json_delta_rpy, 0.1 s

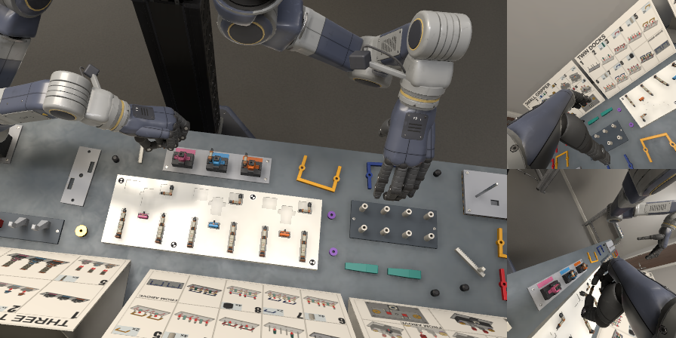R 274 74 150, 23 22 -95, -42 90 11, 12, tips 17 28 107, 17 65 108, 6 45 62, -10 43 56, -22 42 51. L 309 480 281, 0 0 -100, -100 0 0, 96, tips 15 12 123, 21 -106 124, 4 -106 125, -13 -107 122, -28 -104 102. Base. Camera 628 273 1006, -36 -2 -93, -12 99 2

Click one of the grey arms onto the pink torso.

{"right": {"position": {"x": -3.8, "y": 3.2, "z": -4.6}, "rotation": {"roll": 1.1, "pitch": -3.1, "yaw": 2.0}, "grip": 0.00}}
